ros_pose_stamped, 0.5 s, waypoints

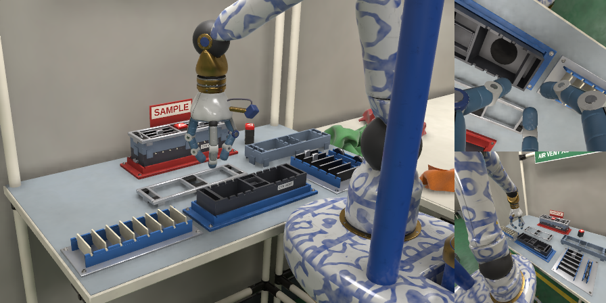R 351 212 148, -1 0 -100, 1 100 0, 34, tips 0 -32 146, 19 11 147, -19 11 147. Base. Camera -478 807 563, 74 -57 -37, -60 -80 2
pose: {position: {x: 0.3505, y: 0.2123, z: 0.1479}, orientation: {x: -0.005, y: -1.000, z: 0.002, w: 0.003}}
gripper: {position: 0.0340}
thumb: {thumb_x: 0.0000, thumb_y: -0.0321, thumb_z: 0.1464}
index: {index_x: 0.0186, index_y: 0.0106, index_z: 0.1467}
middle: {middle_x: -0.0187, middle_y: 0.0106, middle_z: 0.1467}
base: {forward: 0.0000, left: 0.0000, turn_left: 0.000}

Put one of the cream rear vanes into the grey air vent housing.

pose: {position: {x: 0.3555, y: 0.2952, z: 0.0999}, orientation: {x: -0.004, y: -1.000, z: -0.002, w: 0.001}}
gripper: {position: 0.0099}
thumb: {thumb_x: 0.0000, thumb_y: -0.0186, thumb_z: 0.1446}
index: {index_x: 0.0059, index_y: 0.0032, index_z: 0.1428}
middle: {middle_x: -0.0059, middle_y: 0.0032, middle_z: 0.1428}
base: {forward: 0.0001, left: 0.0001, turn_left: 0.000}
